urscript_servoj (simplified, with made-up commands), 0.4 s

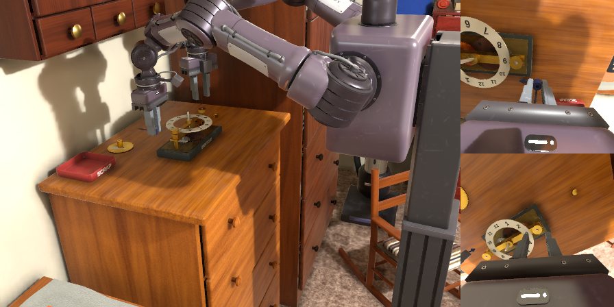R joints 120 12 -125 66 -77 38 159, 597 -130 133, 0 0 -100, -35 -94 0, 34. L joints 118 3 -134 60 -67 44 -31, 618 95 99, 0 0 -100, -7 100 0, 17. Torso joints 762. Base. Camera -125 1020 574, 43 -79 -43, -89 -46 -4
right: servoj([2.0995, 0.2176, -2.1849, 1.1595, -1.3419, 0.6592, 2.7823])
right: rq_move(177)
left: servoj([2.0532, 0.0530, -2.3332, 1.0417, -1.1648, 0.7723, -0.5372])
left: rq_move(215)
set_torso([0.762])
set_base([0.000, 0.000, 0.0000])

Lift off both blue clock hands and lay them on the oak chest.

right: servoj([2.0877, 0.2217, -2.1800, 1.1669, -1.3312, 0.6474, 2.7938])
left: servoj([1.8866, 0.1717, -2.2610, 0.9947, -1.1868, 0.5947, -0.6678])
left: rq_move(239)
set_base([0.000, 0.000, -0.0003])
